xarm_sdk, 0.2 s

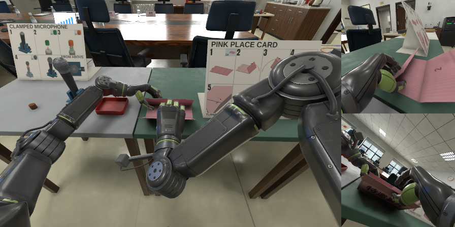R 446 78 870, 81 8 -58, 57 6 82, 25, tips 15 26 125, 21 66 125, 4 66 125, -12 67 122, -28 68 109. L 587 154 801, -19 -68 -71, -73 58 -36, 33, tips 20 -24 124, 21 -72 126, 4 -72 125, -12 -66 122, -28 -68 109. Base. Camera 104 14 1187, 74 11 -67, 15 -99 0
right.set_servo_cartesian([446.1, 78.4, 870.1, 125.2, 0.2, 95.7])
right.set_gripper_position(222)
right.move_thumb(14.9, 25.9, 124.8)
right.move_index(21.0, 65.8, 125.2)
right.move_middle(4.2, 66.2, 124.9)
right.move_ring(-12.5, 67.0, 121.9)
right.move_little(-27.8, 68.5, 109.4)
left.set_servo_cartesian([586.5, 153.7, 800.7, -153.0, -36.9, -145.9])
left.set_gripper_position(295)
left.move_thumb(19.6, -23.8, 123.9)
left.move_index(21.1, -72.3, 125.7)
left.move_middle(4.2, -71.9, 125.3)
left.move_ring(-12.3, -66.0, 121.6)
left.move_little(-27.7, -68.2, 109.2)
base.move(0.0, 0.0, 0.0)

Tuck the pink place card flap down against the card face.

right.set_servo_cartesian([476.1, 81.3, 896.3, 120.6, 0.1, 95.7])
right.set_gripper_position(197)
right.move_thumb(14.9, 28.3, 124.1)
right.move_index(20.9, 65.8, 125.2)
right.move_middle(4.2, 66.3, 124.8)
right.move_ring(-12.5, 67.1, 121.9)
right.move_little(-27.4, 68.5, 109.3)
left.set_servo_cartesian([586.2, 152.9, 794.9, -153.2, -36.8, -145.7])
left.set_gripper_position(325)
left.move_thumb(15.2, -19.4, 124.5)
left.move_index(20.5, -70.2, 124.9)
left.move_middle(4.2, -72.0, 125.3)
left.move_ring(-12.4, -65.9, 121.7)
left.move_little(-27.7, -68.0, 109.2)
